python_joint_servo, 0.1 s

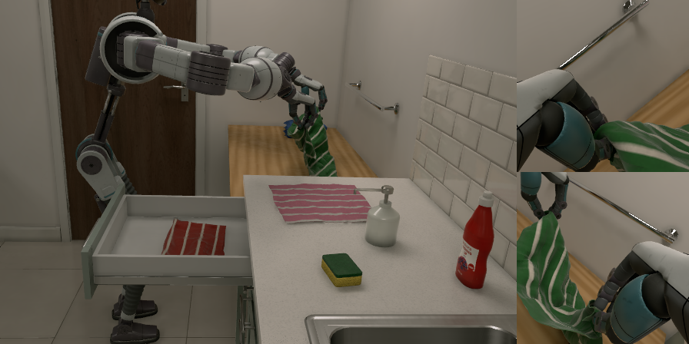R joints 107 70 -98 120 50 -41 59, 689 -244 1048, 17 20 -97, 95 21 21, 0, tips 23 50 150, 29 70 153, 6 71 153. L joints 96 35 -81 97 44 -55 49, 839 3 1053, 21 -9 -97, -90 37 -23, 0, tips 22 -50 151, 30 -70 154, 6 -68 153. Torso joints 509. Base. Camera 31 -2035 1503, 25 91 -33, 97 -25 5
right.servo_j([1.860, 1.219, -1.713, 2.101, 0.864, -0.716, 1.024])
right.gripper.move(0.000)
right.move_thumb(0.023, 0.050, 0.150)
right.move_index(0.029, 0.070, 0.153)
right.move_middle(0.006, 0.071, 0.153)
left.servo_j([1.676, 0.604, -1.420, 1.688, 0.767, -0.962, 0.862])
left.gripper.move(0.000)
left.move_thumb(0.022, -0.050, 0.151)
left.move_index(0.030, -0.070, 0.154)
left.move_middle(0.006, -0.068, 0.153)
torso.move(0.509)
base.move(0.000, 0.000, 0.000)

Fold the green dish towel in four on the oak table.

right.servo_j([1.872, 1.218, -1.689, 2.093, 0.899, -0.691, 1.000])
right.move_thumb(0.023, 0.052, 0.149)
right.move_index(0.029, 0.067, 0.152)
left.servo_j([1.686, 0.660, -1.401, 1.736, 0.790, -0.958, 0.837])
left.move_thumb(0.023, -0.056, 0.149)
left.move_index(0.029, -0.065, 0.152)
left.move_middle(0.006, -0.068, 0.152)
